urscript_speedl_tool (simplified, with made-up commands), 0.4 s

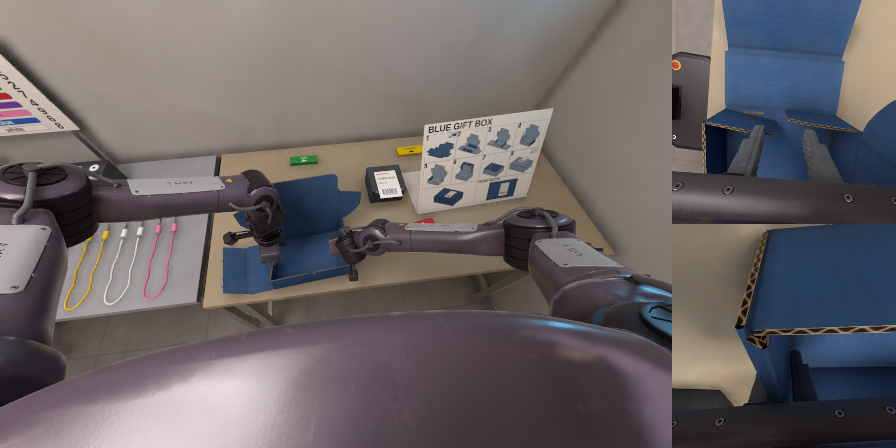R 29 748 367, -4 86 52, -98 7 -21, 13. L -190 696 295, -14 99 0, -20 -3 98, 40. Base. Camera 776, 0 87 50, 100 0 0

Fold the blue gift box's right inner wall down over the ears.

right: speedl(in_tool([-0.010, -0.001, -0.011, -0.03, -0.01, 0.02]), a=5)
right: rq_move(235)
left: speedl(in_tool([-0.007, 0.006, 0.005, -0.01, 0.00, -0.01]), a=5)
left: rq_move(162)
set_base([0.000, 0.000, 0.000])
